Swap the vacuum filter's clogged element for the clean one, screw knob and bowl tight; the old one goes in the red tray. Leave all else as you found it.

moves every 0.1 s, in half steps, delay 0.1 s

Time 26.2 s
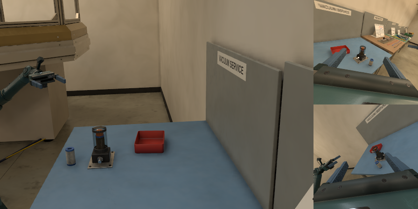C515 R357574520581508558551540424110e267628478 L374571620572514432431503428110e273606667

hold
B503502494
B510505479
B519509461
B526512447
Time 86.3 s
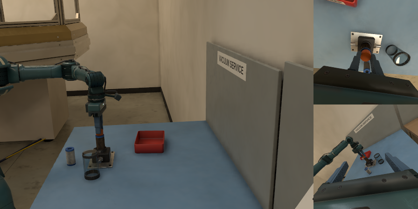C515 R362574503591508541535540415110e264627480 L434611567500600500493500400028e394557630

L500500500500408500500e500496503
Re505504496 L500500500500386500500
L500500500500384500500
L500500500500384500500
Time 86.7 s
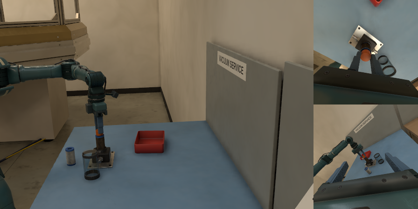C515 R362574503591508541535540415110e265628479 L434611567500600500561500421028e394557630

L500500500500384500500
L500500500501384498500
L500500500501382498500
L500500500500384500500e501500498
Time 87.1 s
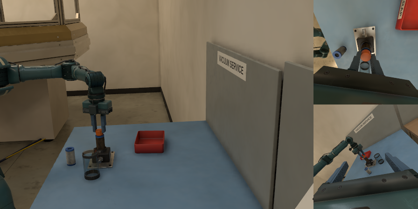C515 R362574503591508541535540415110e265628479 L434611567500600500600500493028e394558630

L500500500500384500500
L500500500500384500500
L500500500500384500500e501498498
L500500500500384500500
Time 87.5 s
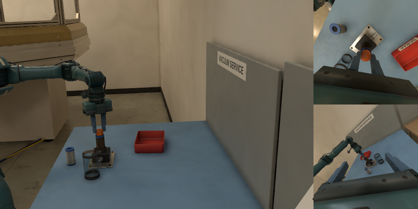C515 R362574503591508541535540415110e265628480 L434611567500600500572500569028e394558630

L500500500500382500500
L500500500501384498500e501500498
L500500500501384498500
L500500500500384500500
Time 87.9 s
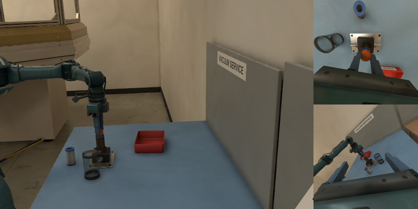C515 R362574503591508541535540415110e265628480 L434611567500600500486500599028e394558630

L500500500500384500500e502498497
L500500500500384500500
L500500500500384500500
L500500500502384501500
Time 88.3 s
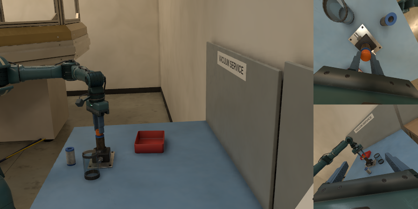C515 R362574503591508541535540415110e265628479 L434611566500600500424500565028e394558630

L500500500502384501500e500496500
L500500500500384500500
L500500500500390500511
L500500500502430501500
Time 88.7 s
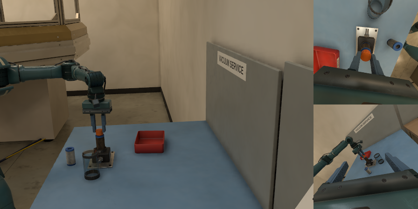C515 R362574503591508541535540415110e265628479 L434611566501600500401501488032e394558630

L500500500502480501500
L500500500500538500500
L500500500498584499500e500494503
L500500500500606500500
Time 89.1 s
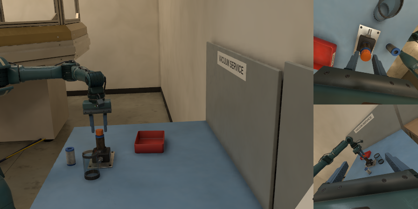C515 R362574503591508541535540415110e265628479 L434611567501600500401501515039e394558630

L500500500500610500500
L500500500500608500500
L499500502500608500500
L500500500500610500500e500494500
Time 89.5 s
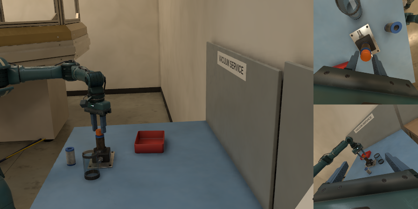C515 R362574503591508541535540415110e266628479 L434611567501600500433500574039e394558630

L500500500500610500500
L500500500500610500500
L500502500502608501500
L500500500502610501500
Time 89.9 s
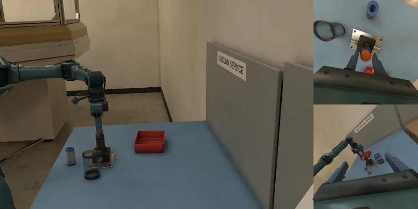C515 R362574503591508541535540415110e265628480 L434611567500600500516500599039e394558630

L500500500500608500500e501498498
L500500500500610500500
L500498500500608500500
L500500500500610500500e501498498
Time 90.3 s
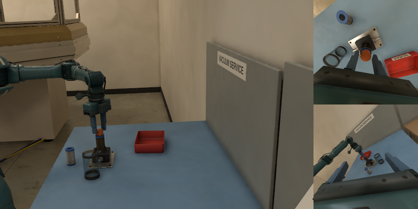C515 R362574503591508541535540415110e265628480 L434611566500600500581500559039e394558630

L500500500500610500500
L500500500500608500500
L500500500500608500500
Re501500498 L502500501500610500500e500494500
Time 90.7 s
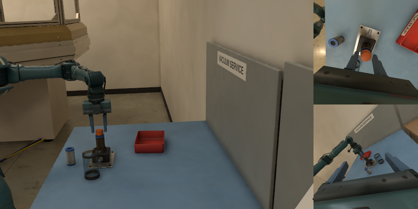C515 R362574503591508541535540415110e264627480 L434611566500600500600500494039e394558630

L502500501500610500500
L500500500500608500500
L498500499500608500500
L500500500500610500500
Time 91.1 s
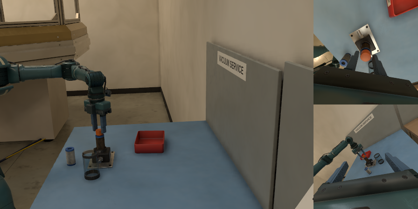C515 R362574503591508541535540415110e264627479 L434611567500600500566500425039e394557630

L500500500500602500480e501496498
Re506504499 L500500500500566500500
L500500500500526500500
hold
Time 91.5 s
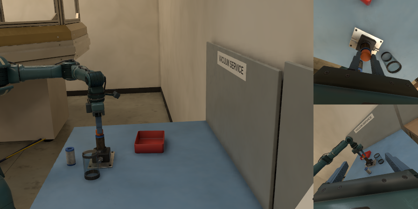C515 R362574503591509541535540415110e265628479 L434611567500600500523500403029e394558630

hold
hold
L500500500
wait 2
L500500500500456500500
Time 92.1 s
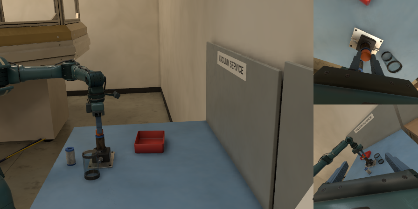C515 R362574503591508541535540415110e265628479 L434611567500600500523500403028e394558630

L500500500500414500500e501498498
L500500500500394500500
L500500500500392500500
L500500500500390500500e501498498
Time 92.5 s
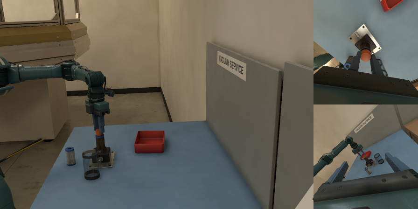C515 R362574503591508541535540415110e265628479 L434611567500600500585500447028e394558630

L500500500500390500500
L500500500500390500500
L500500500500390500500
Re501500498 L500500500500390500500e500496500
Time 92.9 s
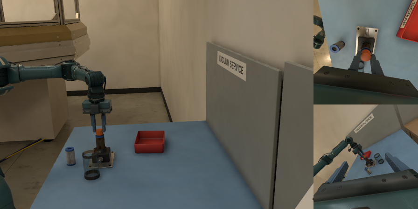C515 R362574503591508541535540415110e265628480 L434611567500600500597500524028e394558630

L500500500500390500500
L500500500500392500500
L500500500500392500500
L500500500500392500500e502498497
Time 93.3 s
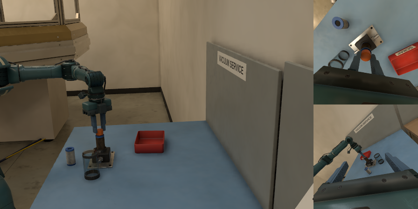C515 R362574503591508541535540415110e265628479 L434611567500600500560500580028e394558630

L500500500500390500500
L500500500500390500500
L500500500500390500500
L500500500500392500500e501498498
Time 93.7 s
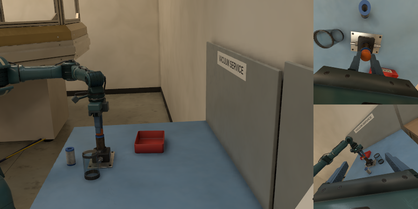C515 R362574503591508541535540415110e265628479 L434611567500600500486500599028e394558630

L500500500500392500500
L500500500500390500500
L500500500500390500500e501500498
L500498500500392500500
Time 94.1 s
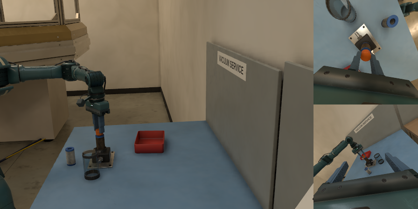C515 R362574503591508541535540415110e265628479 L434611567500600500420500560028e394558630

L500496500500392500500
L500496500500390500500e501498498
L500494500500398500500
L500498500500434500500
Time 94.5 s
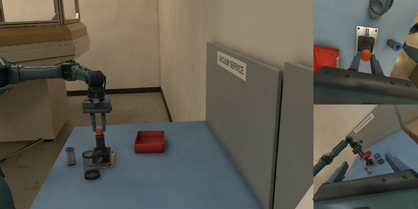C515 R362574503591508541535540415110e265628479 L434610567500600500401500487028e394558630

hold
hold
hold
L500482500
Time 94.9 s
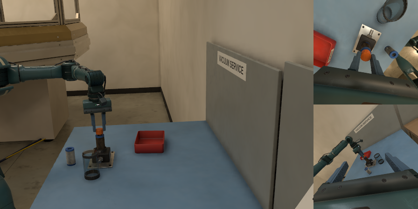C515 R362574503591508541535540415110e265628479 L434610567500600500403500476028e394558630

L502466501500502500500
L504458508500518500500
L506462516500534500500
L509474531500544500500
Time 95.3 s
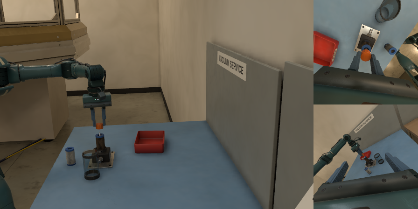C515 R362574503591508541535540415110e265628479 L435603568500600500401500488028e394555631

L515488540500550500500e491492523
L518500547500562500500e490496525
L520510551500574500500e489498526
L523520561500582500500
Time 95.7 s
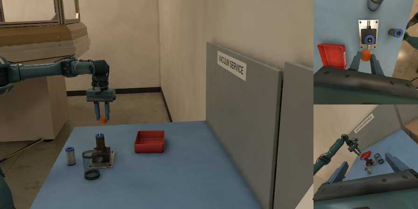C515 R362574503591508541535540415110e265628479 L438602578500600500405500532028e392555636

L526528570500584500500
L526536570500584500500
L523542564500584500500
L522552555501584498500
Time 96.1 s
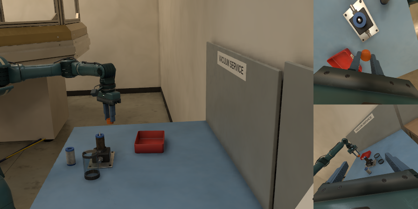C515 R362574503591508541535540415110e265628479 L444609591500600500440500580028e388557642

L518560547501584498500
L514572539500586500500e493516510
L511582533500586500500e497512505
L508584520500580500500e498516499
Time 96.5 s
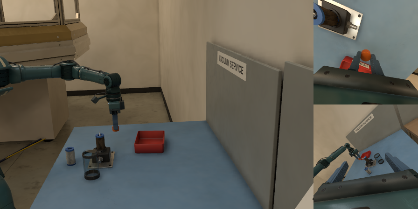C515 R362574503591508541535540415110e265628479 L447624600500600500497500600028e387560645

L505580511501572498500
L502564504501556498500
L500550503500540500500
L500536500500522500500
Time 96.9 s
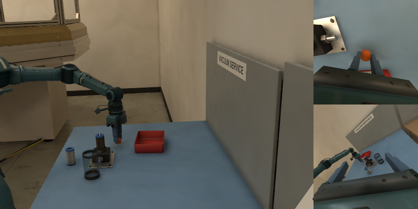C515 R362574503591508541535540415110e265628479 L447638602500600500538500593028e388565643

L500526497
L498514499
L500504500
hold
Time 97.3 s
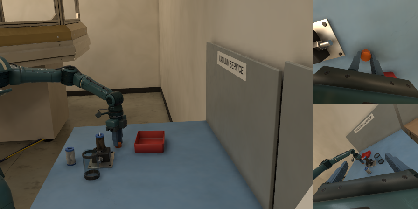C515 R362574503591508541535540415110e265628479 L447641601500600500541500591028e388566642

hold
L500500500
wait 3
L500502500500500500510
L500502500500500500508
hold
hold
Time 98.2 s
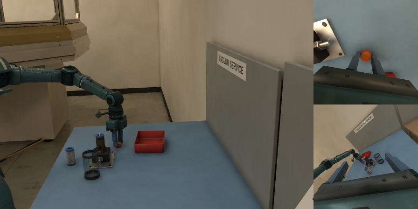C515 R362574503591508541535540415110e265628479 L447641601500600500541500591036e388566642

L500494500500506500510
L500482500500522497500
L503466500497542493500
L503448500500564490500
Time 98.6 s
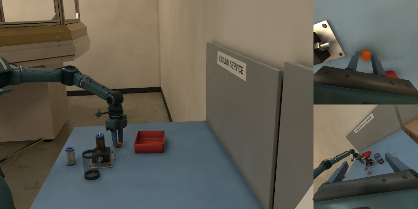C515 R362574503591508541535540415110e265628479 L447639601502600500550499586036e387565644

L503436500501578488500
L502430494502584487500
L500432493503584485500
L498434486505584486500
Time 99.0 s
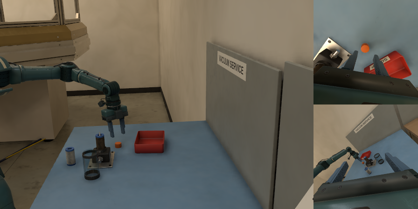C515 R362574503591508541535540415110e265628479 L448624600511599497591491540046e384561649

L496436482508586486518
L494440478509586484500e492478514
L491446474510584483500
L489450470513584482500
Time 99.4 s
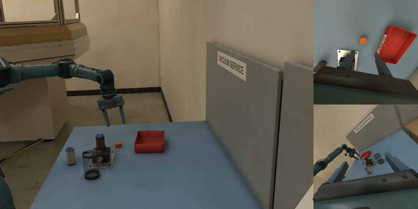C515 R362574503591508541535540415110e265628479 L447613597519598494597481486064e382557652

L487456463516582482500
L485462460518582481500
L482464453520582480500
L478470448520582480500
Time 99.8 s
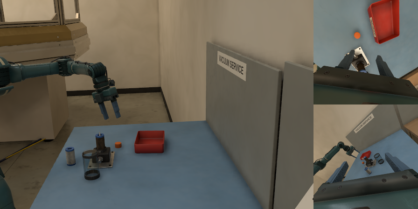C515 R362574503591508541535540415110e265628479 L443602588529595491563474427064e382556652

L478476445521580481500
L480482446525580479500
L482488450526580477500
L484496457528578478500e507494487
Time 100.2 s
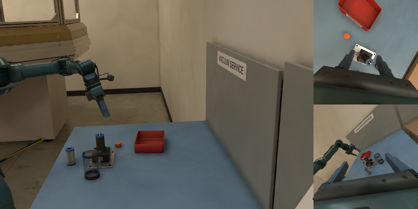C515 R362574503591508541535540415110e265628479 L439598577538592488507484402064e384555650

L486506461526568481500e507494487
L488514462518548486500e509498487
L490528466511528491500
L495542472505512496500
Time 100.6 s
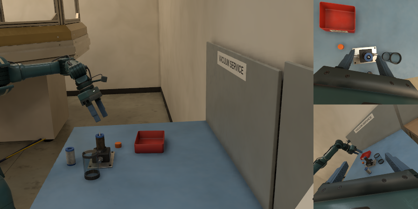C515 R362574503591508541535540415110e265628479 L436600570542589486471498404064e386555647

L497554480501504498500
L501558488
L503560495
L507560497
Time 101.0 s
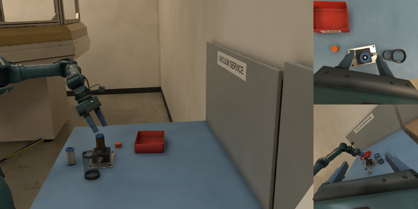C515 R362574503591508541535540415110e265628479 L436613566543589486468500405064e387559644

L507556497
L506546499
L503534500500500500466
hold
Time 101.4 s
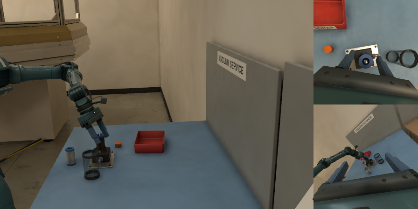C515 R362574503591508541535540415110e265628479 L437622566543589485468500405064e388562643

hold
hold
hold
L500500500
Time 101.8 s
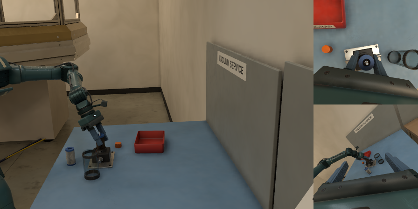C515 R362574503591508541535540415110e265628479 L437623565543589485468500405035e388562643

hold
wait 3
L500482500500498500500
L500460500500496500500
L500432500500494500500
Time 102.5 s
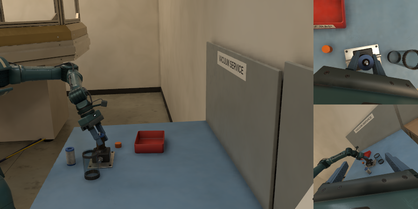C515 R362574503591508541535540415110e265628479 L437621565543589486469500405035e388561643

L499418502500492500500
L499410502499492502500e504468498
L503414502500492503500
L516430512502492501500
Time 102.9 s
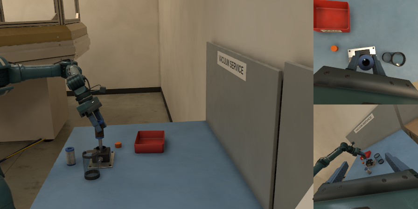C515 R362574503591508541535540415110e265628479 L438602566543589488475500403035e388555643

L531452525500492500500
L555482544500488500500
L574506558500486500500
L584526565500488500500
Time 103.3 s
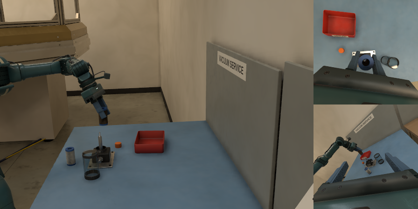C515 R362574503591508541535540415110e265628479 L446596572544590492481500402035e388554644

L585536566501490498500
L585542566501488498500
L585544566501488498500
L585544566500486497500e510510483
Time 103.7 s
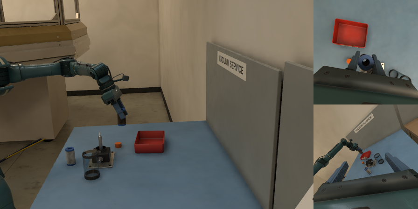C515 R362574503591508541535540415110e265628479 L464603586544590496490500401035e388557643

L582546564500486497500e513508475
L575548556500490497500
L562550547
L541544532501498498500
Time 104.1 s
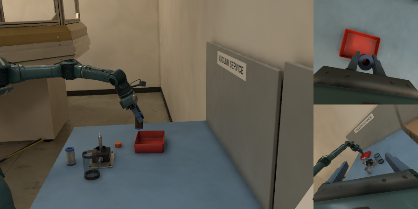C515 R362574503591508541535540415110e265628479 L480613599545589499498500400035e391560637

L523534516
L509518504
hold
hold
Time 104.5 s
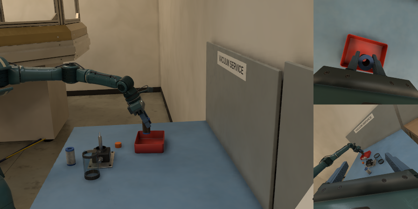C515 R362574503591508541535540415110e265628479 L485619602545589499498500400035e392562634

hold
hold
L500512500
L500526500
L500542500
